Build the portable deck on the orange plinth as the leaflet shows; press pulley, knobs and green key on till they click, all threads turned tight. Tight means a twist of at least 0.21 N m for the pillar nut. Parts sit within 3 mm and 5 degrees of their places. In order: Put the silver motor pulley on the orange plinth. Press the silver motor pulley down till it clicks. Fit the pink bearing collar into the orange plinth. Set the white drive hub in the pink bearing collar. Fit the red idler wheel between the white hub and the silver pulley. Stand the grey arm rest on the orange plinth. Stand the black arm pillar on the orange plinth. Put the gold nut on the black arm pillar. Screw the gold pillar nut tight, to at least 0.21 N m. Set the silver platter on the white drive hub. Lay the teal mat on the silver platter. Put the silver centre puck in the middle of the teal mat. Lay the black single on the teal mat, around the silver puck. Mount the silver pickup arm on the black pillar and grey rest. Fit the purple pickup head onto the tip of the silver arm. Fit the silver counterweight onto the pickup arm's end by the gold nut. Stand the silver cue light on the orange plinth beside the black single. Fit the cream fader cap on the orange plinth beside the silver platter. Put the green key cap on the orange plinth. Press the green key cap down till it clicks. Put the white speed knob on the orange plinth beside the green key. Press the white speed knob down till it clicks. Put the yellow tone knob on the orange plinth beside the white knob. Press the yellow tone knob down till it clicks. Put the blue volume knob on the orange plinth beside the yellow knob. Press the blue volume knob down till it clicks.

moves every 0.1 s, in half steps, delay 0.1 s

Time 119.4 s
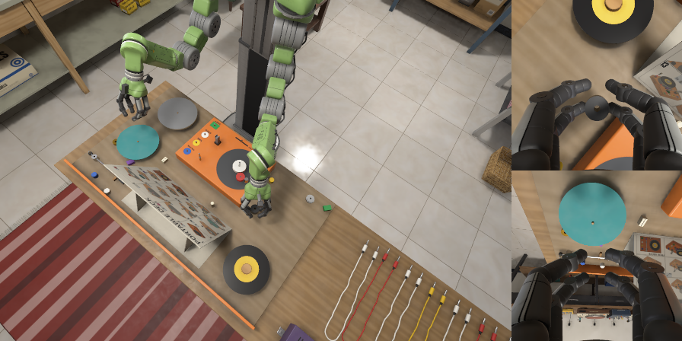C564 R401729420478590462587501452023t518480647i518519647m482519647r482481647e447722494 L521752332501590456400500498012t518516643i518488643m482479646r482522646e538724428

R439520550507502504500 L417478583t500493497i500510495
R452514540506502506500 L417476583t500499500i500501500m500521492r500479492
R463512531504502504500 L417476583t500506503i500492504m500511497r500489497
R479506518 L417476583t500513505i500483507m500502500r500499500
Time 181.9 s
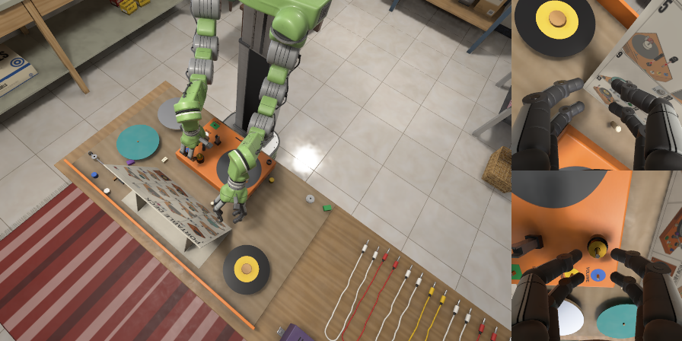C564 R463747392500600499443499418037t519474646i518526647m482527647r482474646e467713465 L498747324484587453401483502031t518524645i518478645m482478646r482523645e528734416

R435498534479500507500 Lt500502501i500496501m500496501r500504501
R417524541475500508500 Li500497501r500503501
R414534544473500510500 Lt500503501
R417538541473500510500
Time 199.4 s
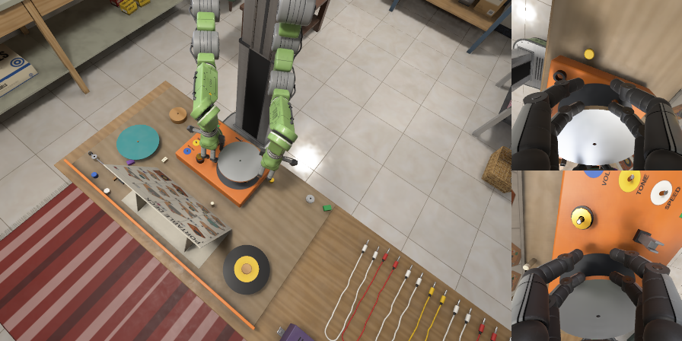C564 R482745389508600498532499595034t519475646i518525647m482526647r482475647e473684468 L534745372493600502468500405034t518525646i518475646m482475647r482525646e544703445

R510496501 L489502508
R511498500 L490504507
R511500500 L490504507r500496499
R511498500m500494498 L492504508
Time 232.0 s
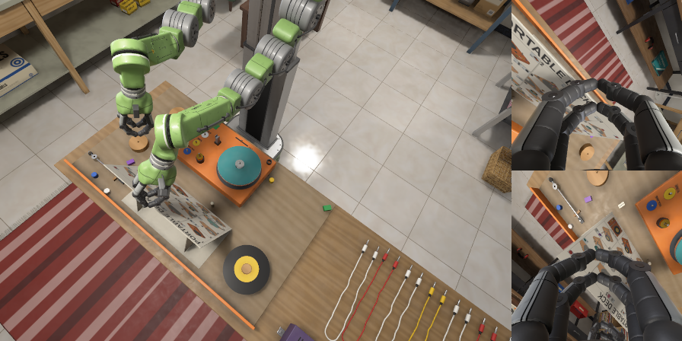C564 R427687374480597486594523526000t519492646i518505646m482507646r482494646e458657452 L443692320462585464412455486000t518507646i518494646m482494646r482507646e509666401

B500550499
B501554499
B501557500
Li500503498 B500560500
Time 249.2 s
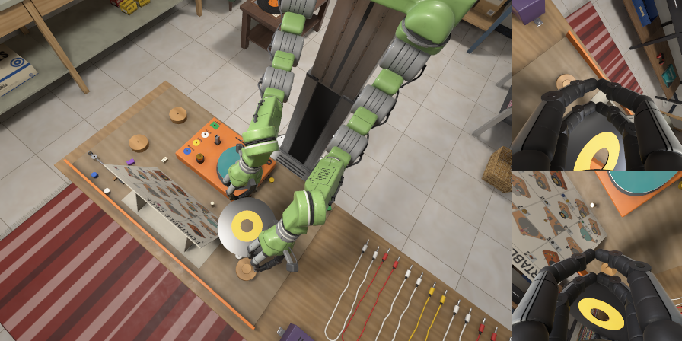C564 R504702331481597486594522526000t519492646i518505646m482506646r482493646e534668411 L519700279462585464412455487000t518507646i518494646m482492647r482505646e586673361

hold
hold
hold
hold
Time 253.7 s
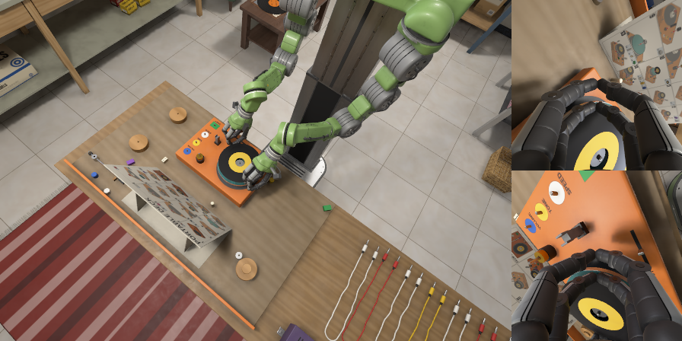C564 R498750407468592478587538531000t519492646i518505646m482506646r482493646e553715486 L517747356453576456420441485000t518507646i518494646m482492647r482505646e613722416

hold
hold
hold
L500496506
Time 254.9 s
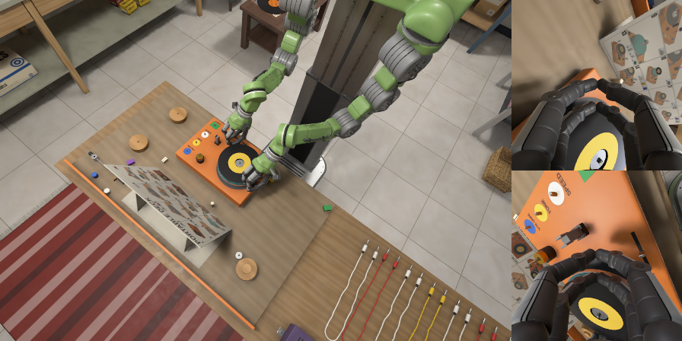C564 R498750407468592477587538530000t519492646i518505646m482507646r482494646e553715487 L517748355452576456421441484000t518507646i518494646m482493646r482506646e613722416

R500502506 L503500497
R499502507 L503500497
R499500510 L504498493
R499498510 L506498492
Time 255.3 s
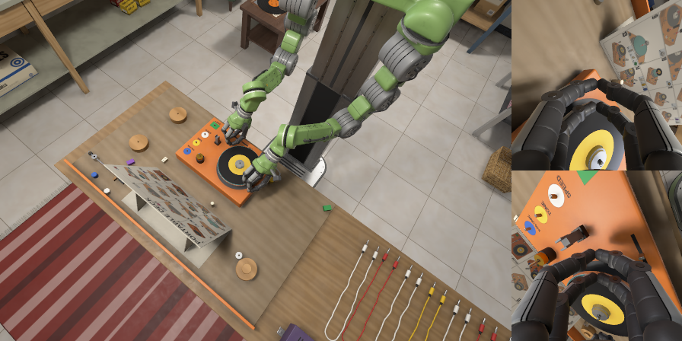C564 R497751408468592477587538530000t519492646i518505646m482506646r482494646e553715487 L517748355452576456421441484000t518507646i518494646m482493647r482506646e613722415

Lm500505498
hold
R501498501
Lr500496499
hold
Lr500497498
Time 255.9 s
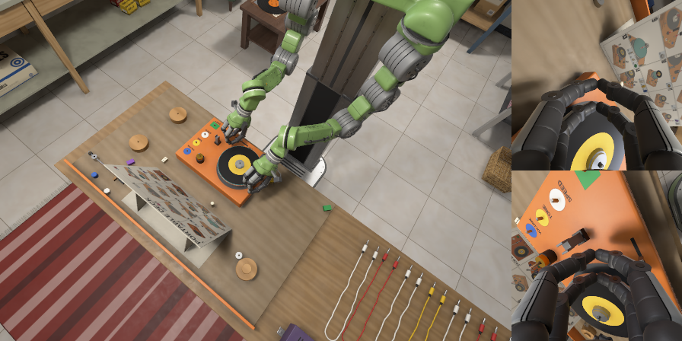C564 R497750409468592477587538530000t519492646i518505646m482506646r482494646e554715488 L518748353452576456421441484000t518507646i518494646m482493647r482506647e613722415

R503500500 L501498499m500504498
R504500499 L503500497
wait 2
R501498501
hold
R501488501t500501499i500498499m500499499r500502499 L501488501
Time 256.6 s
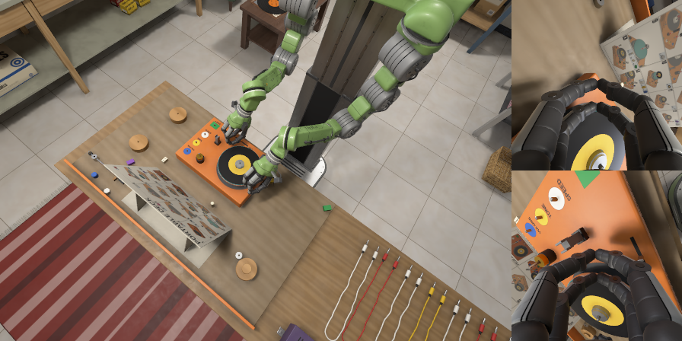C564 R497751409468592477587538530000t519492646i518505646m482506646r482494646e554715488 L518748353452576456421441484000t518507646i518494646m482494646r482507646e613722415

R501470501t500495500i500505500m500505500r500495500 L501468501
R496452493500498500500t500490501i500513501m500512501r500487501 L508450492
R483442477501494501500t500489501i500515501m500514501r500485501 L521440476500498497500i500503499
R467442453501488501500i500511501m500510501r500489501 L540440455500498492500
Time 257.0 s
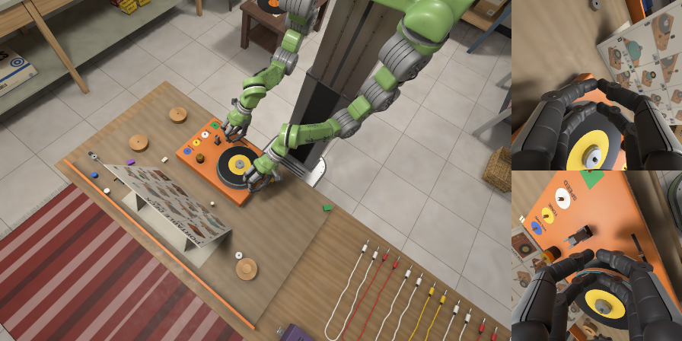C564 R497745409468592477587538531005t519488646i518509646m482511646r482490646e553714486 L518743352452576456421441484000t518507646i518494646m482494646r482507646e612721414

R450450431501484501500t500497500i500505500r500496500 L554448432500496489500
R441456415503482503500i500501500m500501500 L565454418500496489500i500503498
R438458412503482503500t500501500i500499500m500499500r500501500 L569456414500496489500
R438456412501482504500r500501500 L571456415500498489500
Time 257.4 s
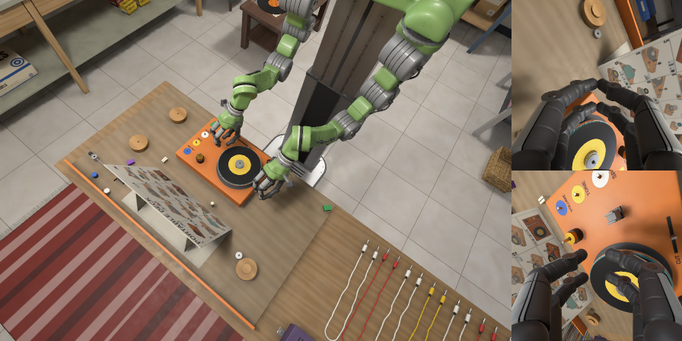C564 R487735396470592475583538540023t519481647i518519647m482520647r482480647e544710471 L528732340458579455418446483000t518507646i518494646m482494646r482507646e609718409

R439456414501482504500r500502500 L571454415500498489500
R438456415500482506500m500499500 L571452415499496490500
R436456414500482506500m500499500 L569454417500496489500
R436458414499480504500t500501500 L569456417499496487500
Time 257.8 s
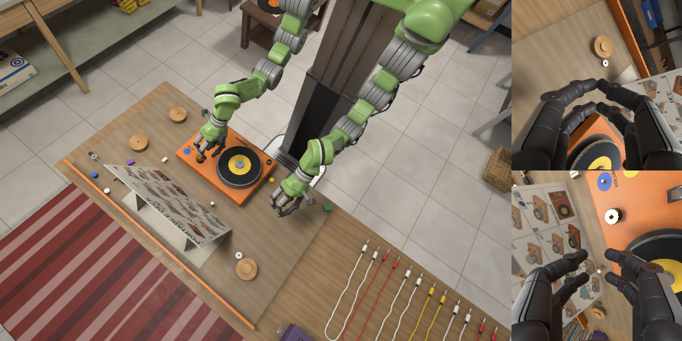C564 R474727377471592473577539551021t519481647i518518647m482519647r482481647e531701453 L542723322464581454414452481000t518507646i518494646m482494646r482507646e608713399

R438458412499480504500i500499500m500499500r500501500 L568454415499496487500
R436458414500482506500 L569454414500496489500
R438458415500482506500 L569454417500498489500
R443460421500484506500 L571454418499498490500
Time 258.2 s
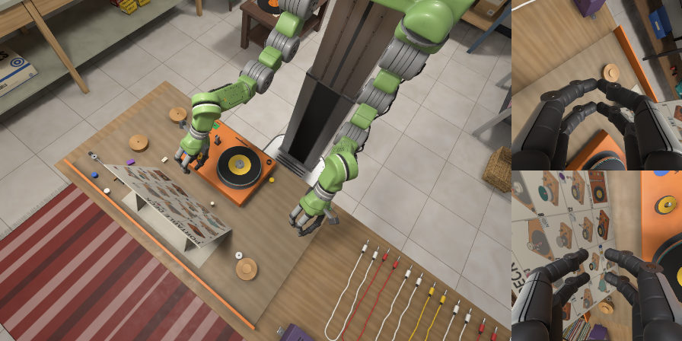C564 R461719359473592471568540561019t519482647i518518647m482518647r482482647e519688437 L557714304472584454411459479000t518507646i518494646m482494646r482507646e607706387

R450464431499486504500 L569456419499496490500i500504499
R458470443497488506500 L564458425499496490500
R466476455497490506500 L557462435499498490500m500503498
R477484472497492503500 L547466448499498493500
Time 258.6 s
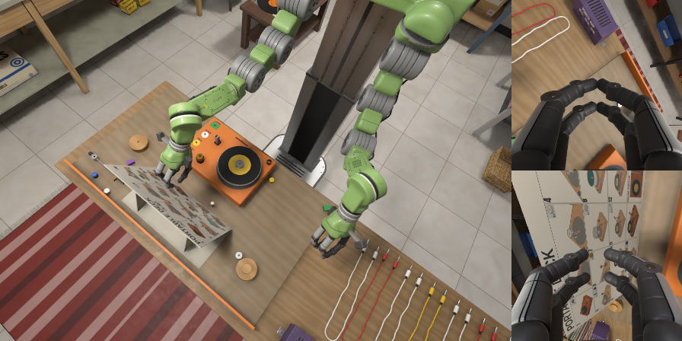C564 R449711343473591469560541569019t519482647i518517647m482518647r482482647e509669424 L572705285480586453409466478000t518507646i518494646m482494646r482507646e609694372

R490490487 L537472458497498494500
L525482472499498496500r500497499
L513490490
hold
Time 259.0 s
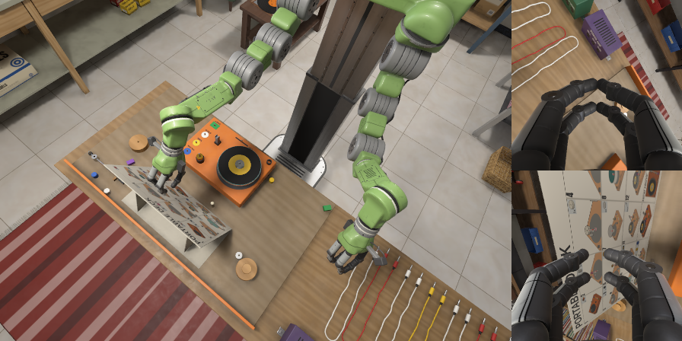C564 R447709339474591467558542570019t519482647i518517647m482518647r482482647e508667423 L579700276483587453408470477000t518507646i518494646m482493646r482506646e610689366

hold
hold
R501500504
hold
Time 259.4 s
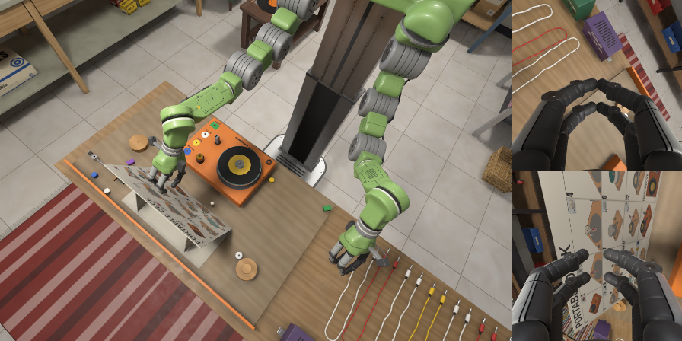C564 R447709339474591467557542570019t519482647i518517647m482518647r482482647e508667423 L579700277484587453408470477000t518507646i518494646m482493646r482506646e610690367

R501500507 L499498504
hold
hold
hold
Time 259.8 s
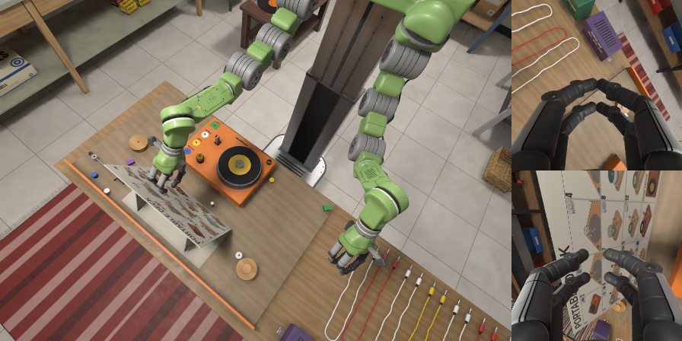C564 R447710340474591467557542570019t519482647i518517647m482518647r482482647e508667423 L579700277484587453408470477000t518507646i518494646m482493646r482506646e610690367

L500498503
B501495500
B502487500
B504477500
B505467500
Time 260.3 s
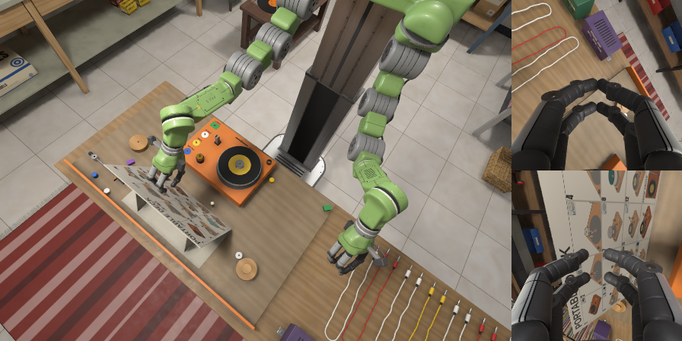C564 R446709340473591467557542570019t519482647i518517647m482518647r482482647e506667424 L578701277483587453408469477000t518507646i518494646m482493646r482506646e608690368

B507458500
B508450500
B509444500
B510439500
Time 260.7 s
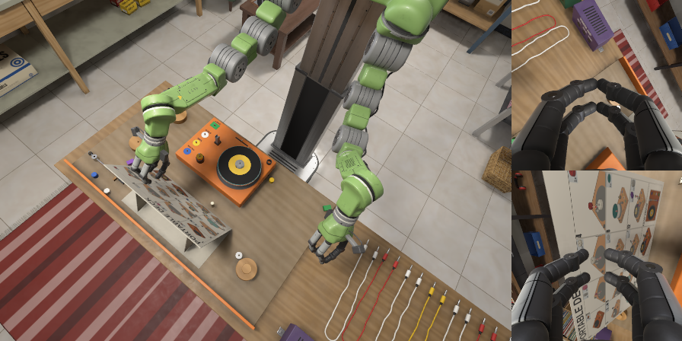C564 R431710349473591467557542570019t519482647i518517647m482518647r482482647e492667432 L563700286483587453408470477000t518507646i518494646m482493646r482506646e594690376

B511435501
Lm500504499 B511432501
B511431500
B511432500
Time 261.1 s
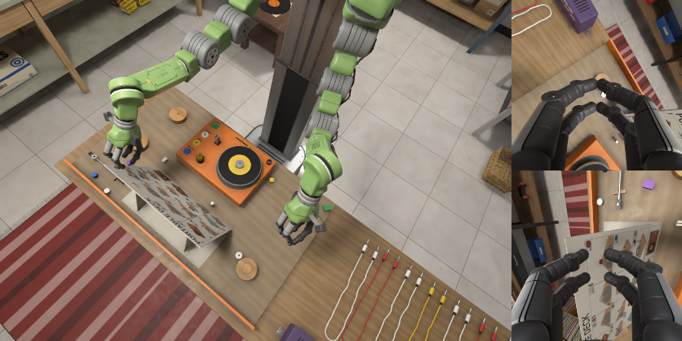C564 R408710361474591467557542570019t519482647i518517647m482518647r482482647e469667445 L540700298484587453408470476000t518507646i518494646m482493646r482506646e571690389

B511434500
Lm500504498 B510437500
B509442500
B508449501
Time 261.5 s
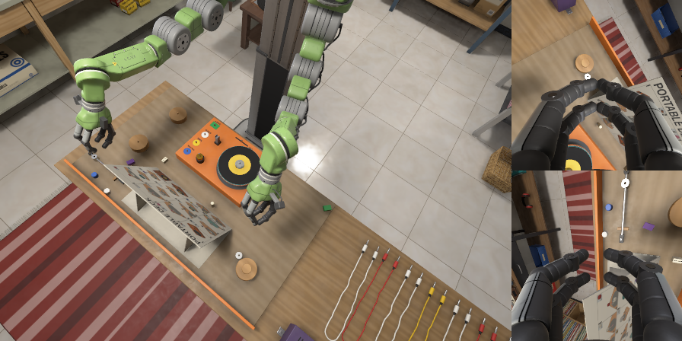C564 R384710375474591467557542570019t519482647i518517647m482518647r482482647e445667458 L515700312484587453408470477000t518507646i518494646m482494646r482507646e547690402

B507456500
B506464500
B505473500
B503483500
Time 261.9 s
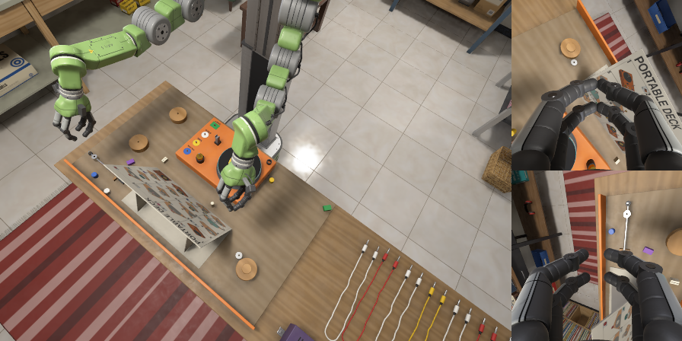C564 R367710385474591467557542570019t519482647i518517647m482518647r482482647e428667468 L499700322484587453408470477000t518507646i518494646m482494646r482507646e530690412

hold
hold
hold
hold
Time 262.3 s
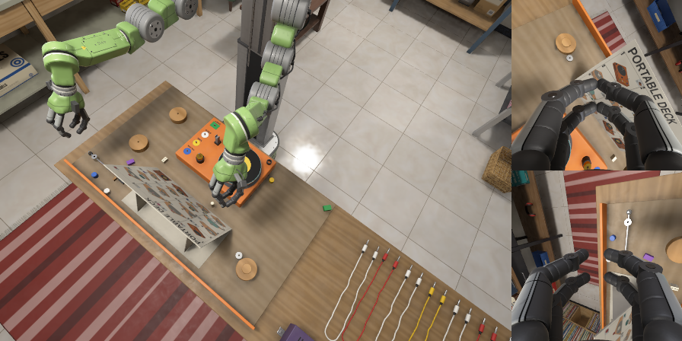C564 R363710387474591467557542570019t519482647i518517647m482518647r482482647e425667470 L495700324484587453408470477000t518507646i518494646m482494646r482507646e527690414

hold
hold
hold
hold
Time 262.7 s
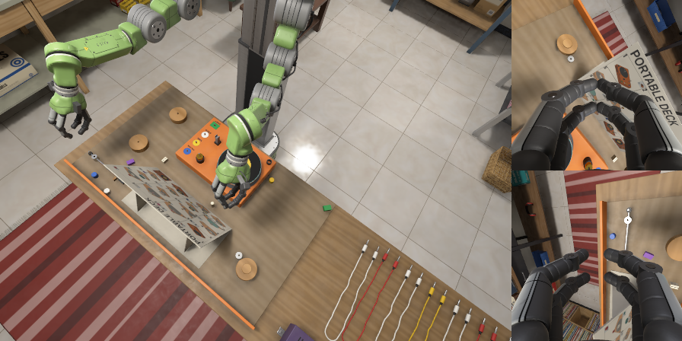C564 R364710386474591467557542570019t519482647i518517647m482518647r482482647e425667470 L496700323484587453408470476000t518507646i518494646m482494646r482507646e527690414

hold
hold
hold
R501504504e497502497 L500504503e497504497
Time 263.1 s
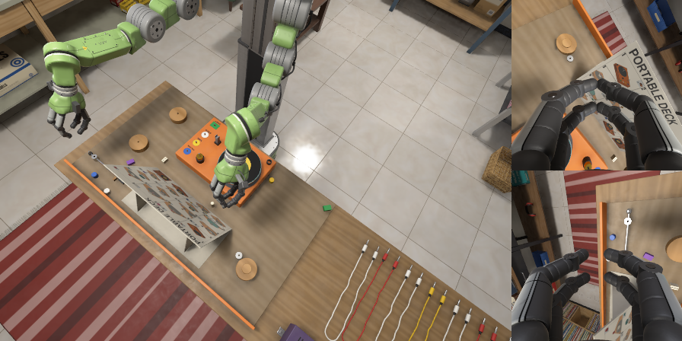C564 R364710387474591467557542570019t519482647i518517647m482518647r482482647e425667470 L495700324484587453408470477000t518507646i518494646m482494646r482507646e527690414

R500516506e497512497 L499516504e497516497
R500530506e497526497 L499530504e497530497
R500542503e497536497 L500540503e499540499
R500552503e497544497 L500550503e499546499
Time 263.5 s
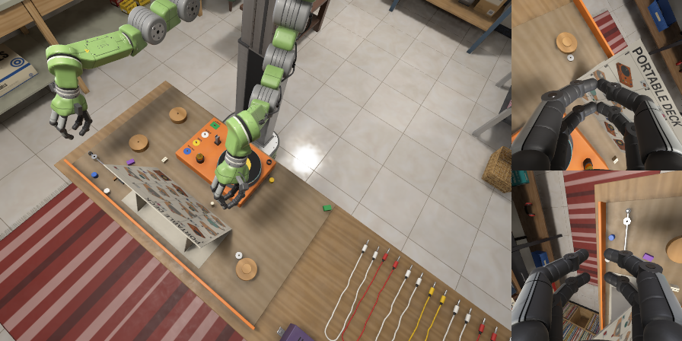C564 R364713387474591467557542570019t519482647i518517647m482518647r482482647e425671470 L495704324484587453408470476000t518507646i518494646m482494646r482507646e527693414

R501554504e499546499 L501552501e500550500
R503552506e499546499 L500550503e499548499
R501544504e497542497 L501544504e499546499
R501540504e497540497 L501542504e497544497
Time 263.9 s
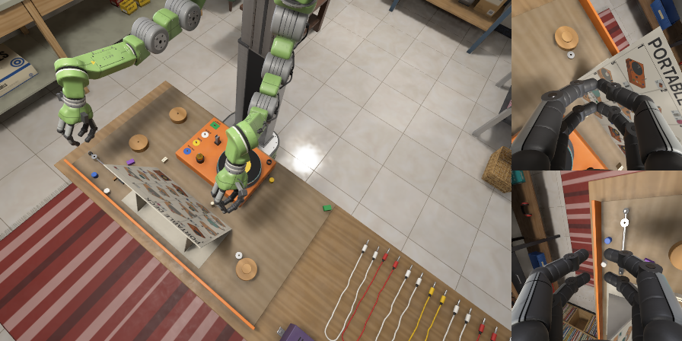C564 R364724387474591467557542570019t519482647i518517647m482518647r482482647e425681470 L495715323484587453408470477000t518507646i518494646m482494646r482507646e527703414

R501540504e497540497 L501542504e497544497
R501542504e497542497 L500542503e497542497
R500542503e497540497 L500542503e497542497
R500544503e497540497 L500544503e497544497
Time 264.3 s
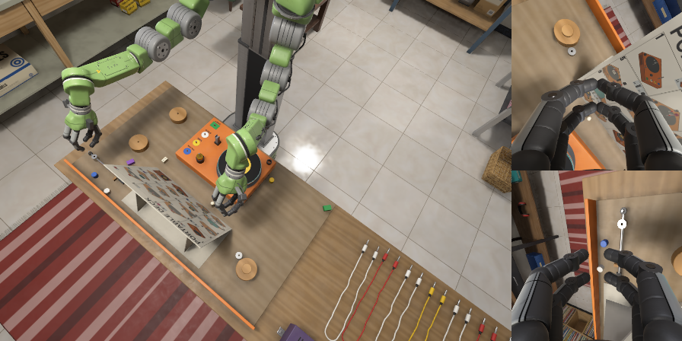C564 R364733387474591467557542570019t519482647i518517647m482518647r482482647e425690470 L495724324484587453408470476000t518507646i518494646m482494646r482507646e527712414

R501544504e497542497 L500544503e497544497
R501544504e497542497 L500542503e497544497
R501544504e497542497 L500542503e497544497
R501542504e497540497 L501540504e497544497
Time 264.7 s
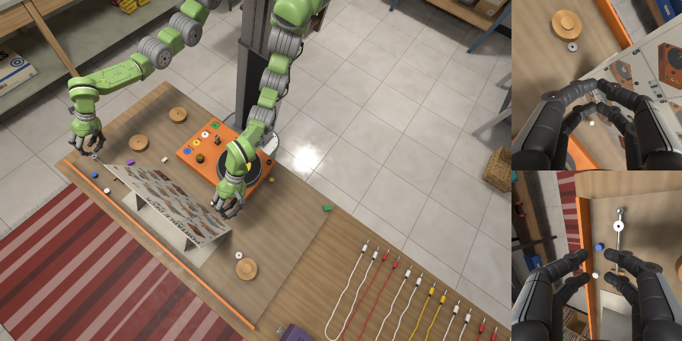C564 R364743387474591467557542570019t519482647i518517647m482518647r482482647e425699470 L495733324484587453408470476000t518507646i518494646m482494646r482507646e527722414

R501536504e497538497 L501536504e499540496
R501524504e497528497 L500524503m500503499e497530494
R501510504e497514497
L500500503
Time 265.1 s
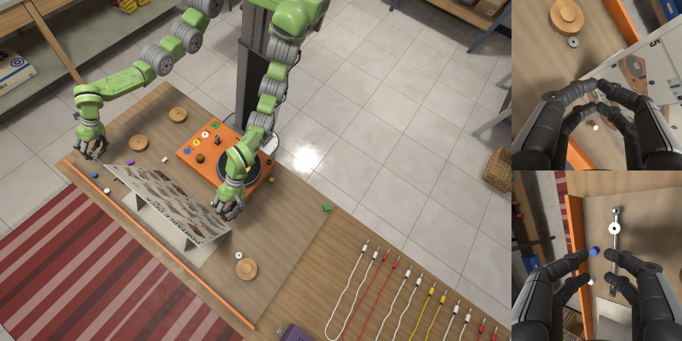C564 R364750387474591467557542570019t519482647i518517647m482518647r482482647e425708470 L495741324484587453408470476000t518507646i518494646m482494646r482507646e527730414

Lm500503498
hold
hold
R504516499
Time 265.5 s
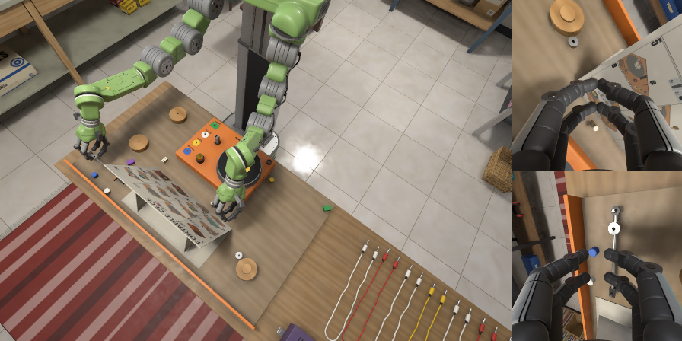C564 R364751387474591467557542570019t519482647i518517647m482518647r482482647e425708470 L495741324484587453408470476000t518507646i518494646m482493646r482507646e526731414

R507532499
R510540499
R508532500500498500500
R506518500
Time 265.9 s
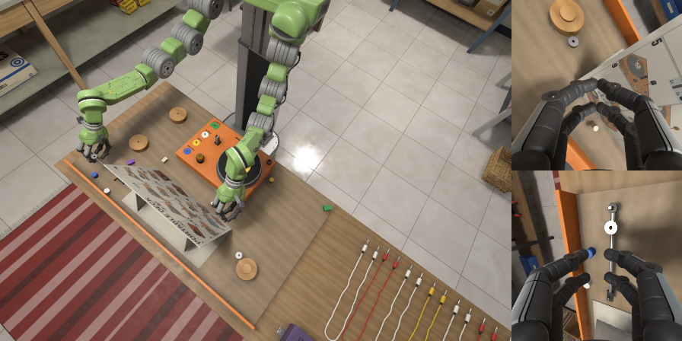C564 R365756386474591467557542570019t519482647i518517647m482518647r482482647e425711470 L495741324484587453408470476000t518507646i518494646m482493646r482506646e526731414

Lm500504499
hold
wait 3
R499498504
hold
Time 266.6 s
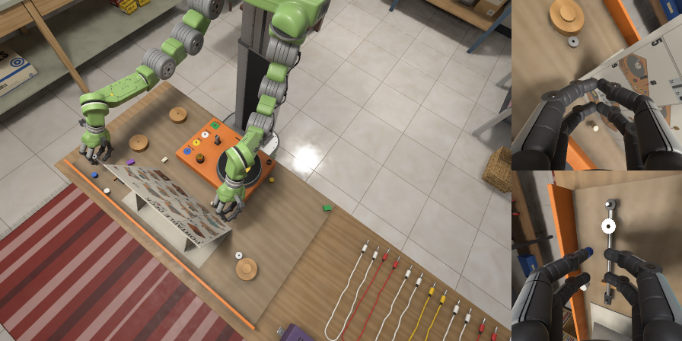C564 R365758386474591467557542571019t519482647i518517647m482518647r482482647e425712470 L495741324484587453408470476000t518507646i518494646m482494646r482507646e526731414

R500496503
hold
hold
R503520506
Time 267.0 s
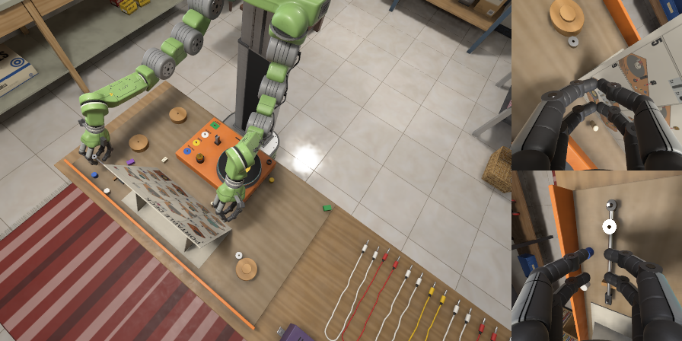C564 R365758385474591467557542571019t519482647i518517647m482518647r482482647e425711470 L495741324484587453408470476000t518507646i518494646m482494646r482507646e526731414

R503540506499500501500
R503554506
R501550504
R501542504
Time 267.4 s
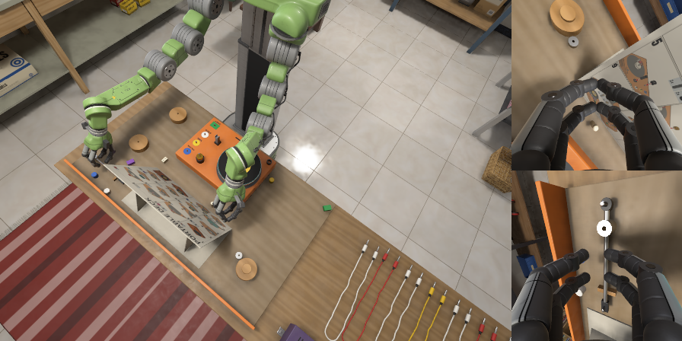C564 R365766386474591467557542571019t519482647i518517647m482518647r482483647e426716470 L495741324484587453408470476000t518507646i518494646m482494646r482507646e526731414

R501530504
R501514504
hold
R501498504
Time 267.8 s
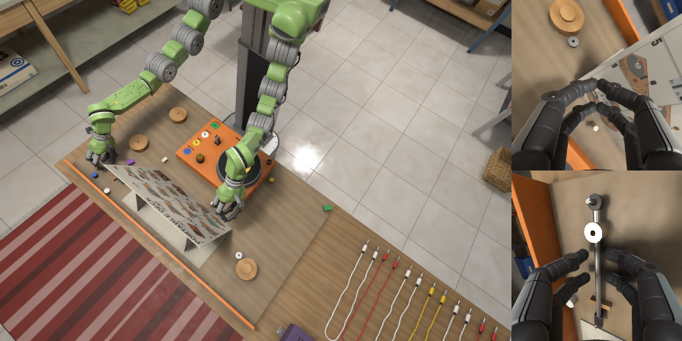C564 R365772386474591467557542571019t519482647i518517647m482518647r482483647e426717471 L495741324484587453408470476000t518507646i518494646m482494646r482507646e526731414

hold
Rt500503500i500497500m500497500r500503500
Rt500505500i500494500m500495500r500505500
R500500503t500505500m500495500
Rt500505500i500494500m500495500r500505500
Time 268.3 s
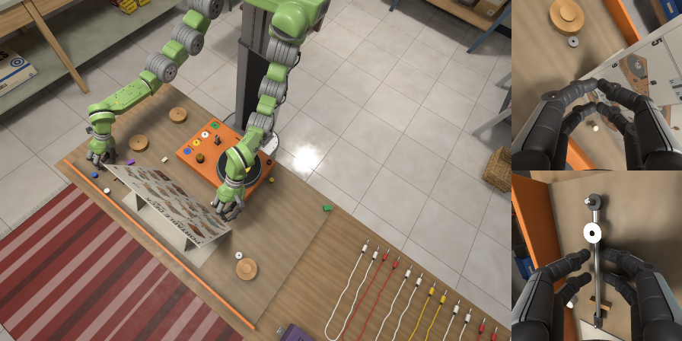C564 R365772386474590467556543571012t519486647i518514647m482515647r482485647e426718471 L495741324484587453408470476000t518507646i518494646m482494646r482507646e526731414

Rt500505500i500494500m500495500r500505500
Rt500505500i500499500m500495500r500505500
Rt500501499i500497498m500498499r500501499
Rt500506497i500489495m500491496r500509496
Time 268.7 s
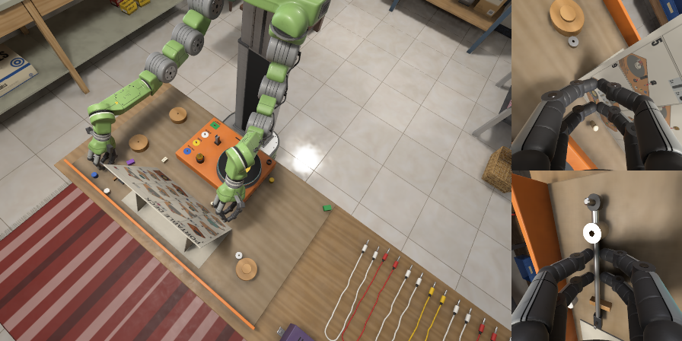C564 R365772386474590467557543571006t519490647i518512648m482512647r482489647e426717471 L495741324484587453408470476000t518507646i518494646m482494646r482507646e526731414

Rt500511494i500480491m500483491r500516492
Rt500515493i500477488m500479489r500521489
R500494503
R500486503t500513494i500478489m500481491r500520490
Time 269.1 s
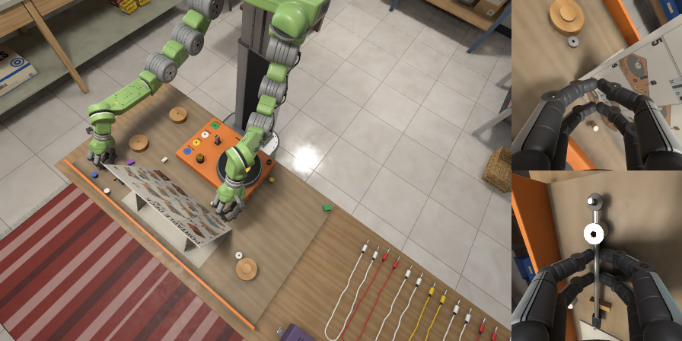C564 R365772386474591467557542571002t519492646i518510646m482509646r482490646e426717471 L495741324484587453408470476000t518507646i518494646m482494646r482507646e526731414

R500474503
R501464504 Li500503498
R501458504r500519491
R501460504
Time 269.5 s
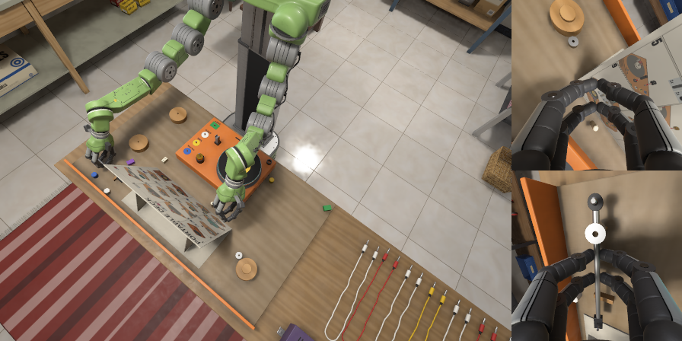C564 R365767386473590467557543571002t519492646i518510646m482510646r482492645e426716471 L495741324484587453408470476000t518507646i518494646m482494646r482507646e526731414

R503464503 Li500503499
R501478504
R501490504m500480490r500517492
hold
